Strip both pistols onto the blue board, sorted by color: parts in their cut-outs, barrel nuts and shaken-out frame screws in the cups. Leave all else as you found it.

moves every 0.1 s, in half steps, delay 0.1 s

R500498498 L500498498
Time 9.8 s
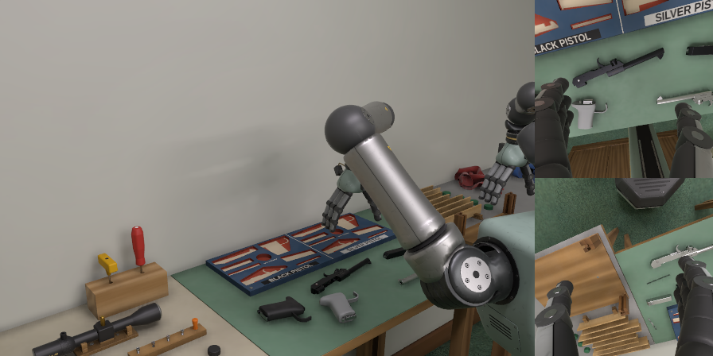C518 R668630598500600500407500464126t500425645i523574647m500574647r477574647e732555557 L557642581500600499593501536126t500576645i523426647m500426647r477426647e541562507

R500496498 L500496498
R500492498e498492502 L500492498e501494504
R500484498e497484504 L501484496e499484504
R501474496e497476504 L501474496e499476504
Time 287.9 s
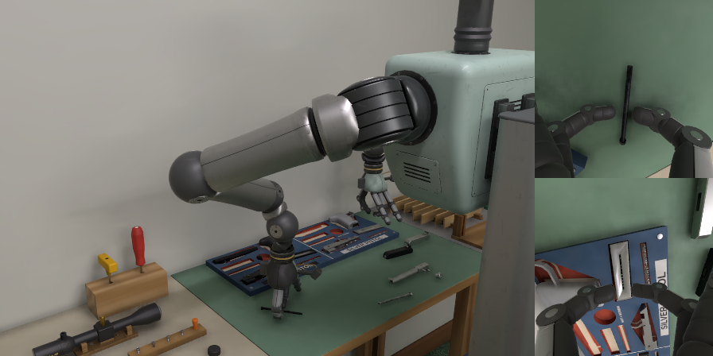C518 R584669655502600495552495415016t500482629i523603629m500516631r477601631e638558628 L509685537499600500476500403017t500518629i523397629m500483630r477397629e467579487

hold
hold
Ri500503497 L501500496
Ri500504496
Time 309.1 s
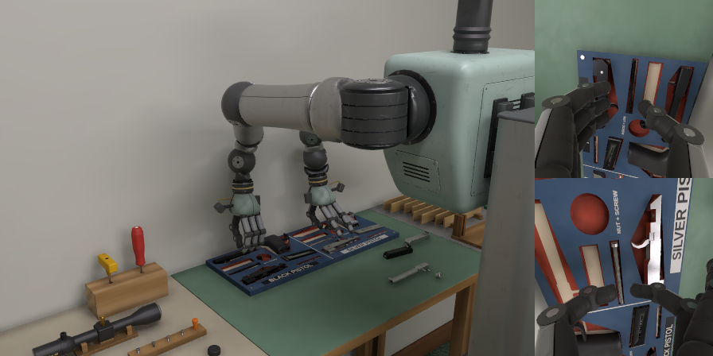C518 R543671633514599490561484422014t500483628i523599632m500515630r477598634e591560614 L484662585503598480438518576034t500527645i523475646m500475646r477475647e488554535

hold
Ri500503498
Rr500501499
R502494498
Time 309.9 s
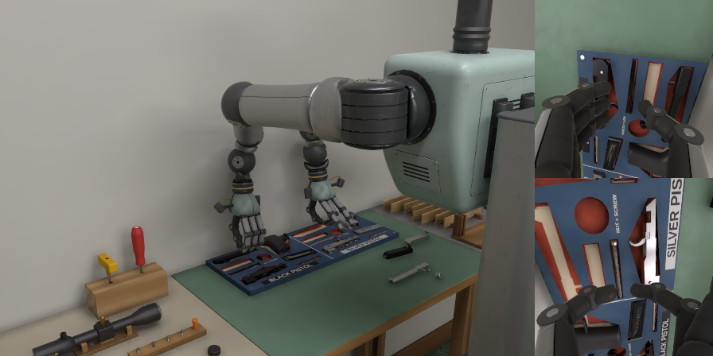C518 R543667633514599490561483423014t500483629i523603629m500515630r477602629e593557615 L484662585503598480438518576034t500527645i523475646m500475646r477475647e488554535

R503478496
hold
R502498498
hold
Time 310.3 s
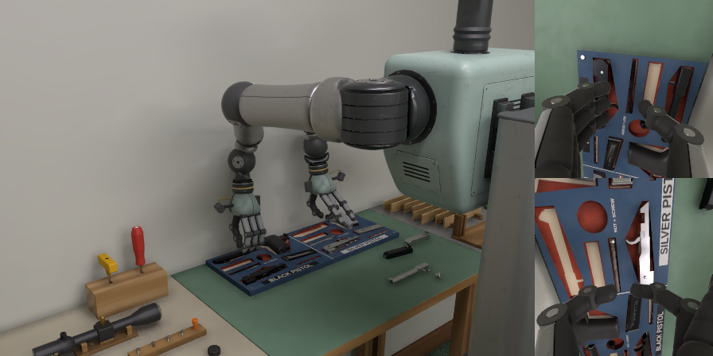C518 R543662632514599490561483423014t500483629i523602629m500515630r477602629e594554616 L484662585503598480438518576034t500527645i523475646m500475646r477475647e488554535

Rt500500501
Rt500494507i500496503m500507506r500496503
Rt500478516i500488509m500525516r500487509
Rt500456518i500478514m500541517r500479514
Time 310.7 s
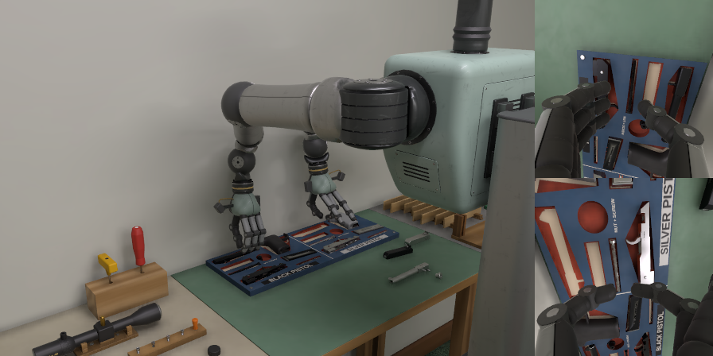C518 R543662632514598490561483423020t500481632i523600631m500518633r477600631e594554616 L484662585503598480438518576034t500527645i523475646m500475646r477475647e488554535

Rt500449511i500476514m500547511r500476514
Rt500461503m500534503
Ri500490505
Rt500488497m500511498
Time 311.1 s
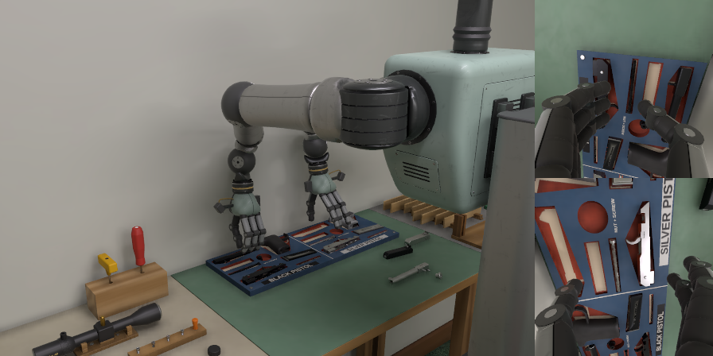C518 R543662632514598490561483423116t500433647i523577645m500566648r477577645e594554616 L484662585503598480438518576034t500527645i523475646m500475646r477475647e488554535

hold
Rt500501499i500497500m500501498r500497500 L504498497
R504492497507500507500t500509499i500494500m500495499r500494500 L523500493502500500500
R504486499512500516500t500511500i500491500m500491500r500491500 L550500488504500501500
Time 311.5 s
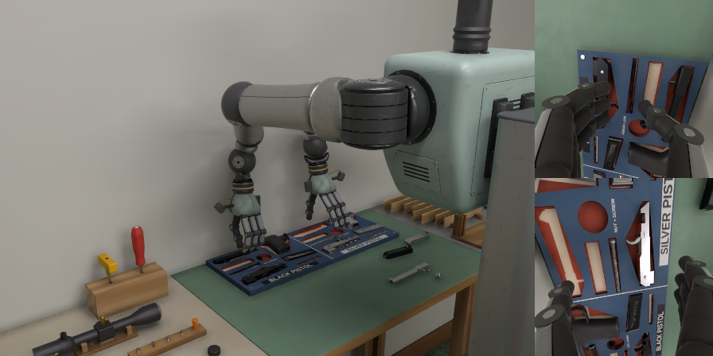C518 R543662632513599490561484422126t500427646i523573647m500571647r477573647e594554616 L485662585503598480438517577034t500527645i523475646m500475646r477475647e488554535

R506482499514500520500t500510499i500490500m500490500r500490500 L593498482508502501500
R506482497514500518500t500508500i500490500m500489500r500489500 L634498475512504502500
R503488496509500511500t500506500i500490500m500489500r500489500 L651502473514502502500
Rt500505500i500489500m500489500r500489500 L653504474514502502500
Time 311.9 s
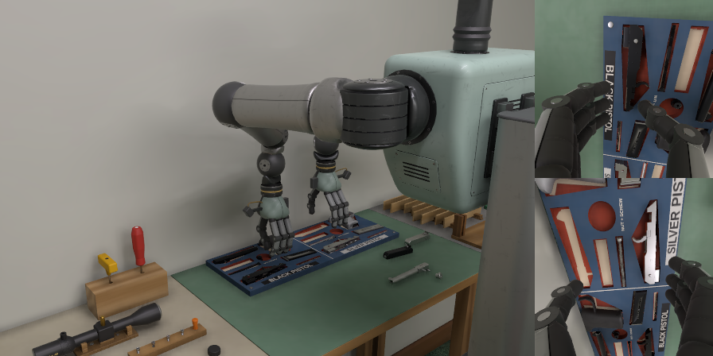C518 R544659632500600500562500422102t500439645i523561647m500559647r477561647e606550623 L507662581502599488439511579034t500527645i523475646m500475646r477475647e484553530

Rt500505500i500489500m500489500r500489500 L649508473514504502500e525518522
Rt500506500i500489500m500489500r500488500 L639508474514504502500e536518531
R502498498t500507500i500489500m500489500r500488500 L606506480510502499500
Rt500508499i500488500m500488500r500488500 L571502485506500499500
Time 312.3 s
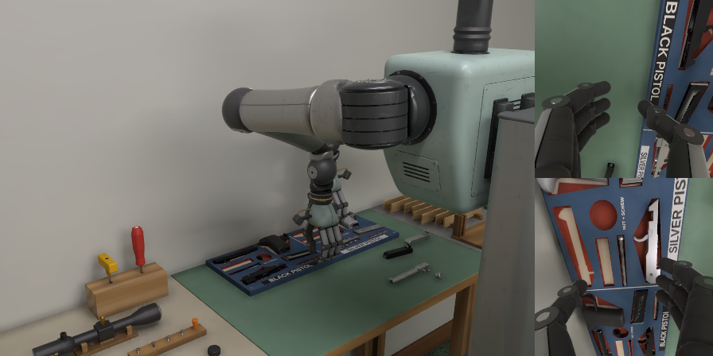C518 R543659632500600500562501422085t500444646i523548647m500547647r477547647e607550623 L538664576500600498441501581034t500527645i523475646m500475646r477475647e489557534

Rt500509499i500488500m500488500r500488500 L531498494
Rt500509500i500488500m500488500r500488500
Rt500510500i500488500m500488500r500488500
Rt500510500i500488500m500488500r500488500
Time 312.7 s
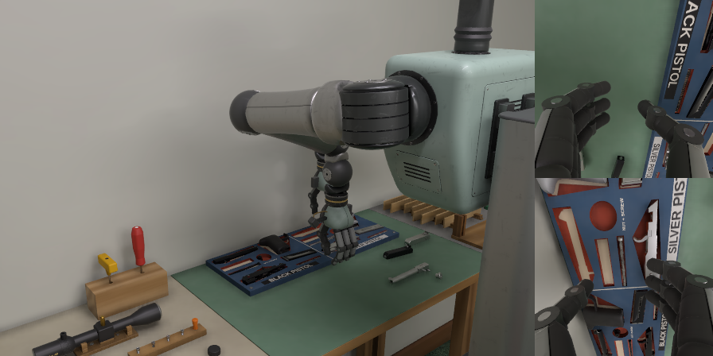C518 R544659632500600500562501422065t500452645i523536647m500535647r477536647e608550623 L545664575500600500441500581034t500527645i523475646m500475646r477475647e492559537

Rt500510500i500493500m500495500r500495500
Rt500510500i500495500m500495500r500495500
Rt500511500i500496500r500497500
Rt500512500 B501494497
